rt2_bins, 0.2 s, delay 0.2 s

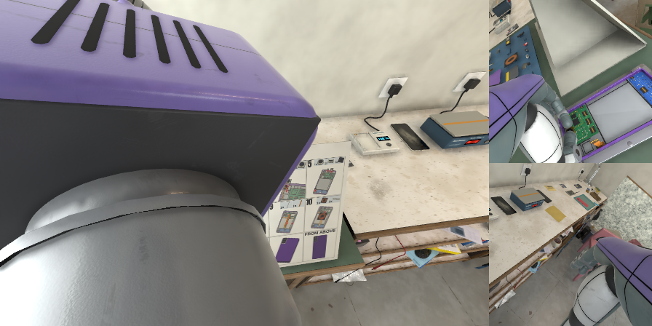R 355 -11 1266, 0 0 -100, 100 0 0, 96, tips 15 -12 123, 21 106 124, 4 106 125, -13 107 122. L -132 414 901, -15 -3 -99, -97 19 14, 0, tips 17 -35 106, 18 -57 108, 6 -44 70, -10 -41 62. Base. Head 70 50. Camera 66 73 1397, 22 61 -76, 94 -34 0

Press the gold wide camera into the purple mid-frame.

0 128 128 128 128 128 128 0 128 128 128 128 128 128 128 128 128 128 128 128 128 128 124 128 128 128 255 128 128 128 128 128 128 128 128 128 128 128 128 128 128 128 128 128
